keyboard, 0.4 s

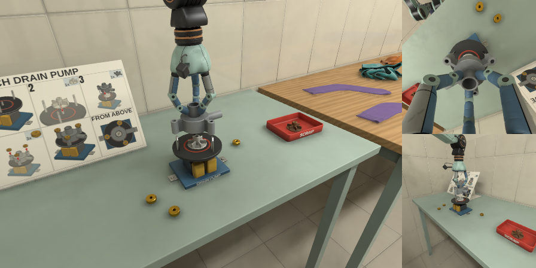R -27 227 516, 1 100 0, -80 1 60, 26, tips 0 -20 145, 19 11 145, -18 10 145. Camera 422, -2 51 86, 100 5 0

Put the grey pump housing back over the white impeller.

> d2 f13 q1 x15 index 1 -1 0
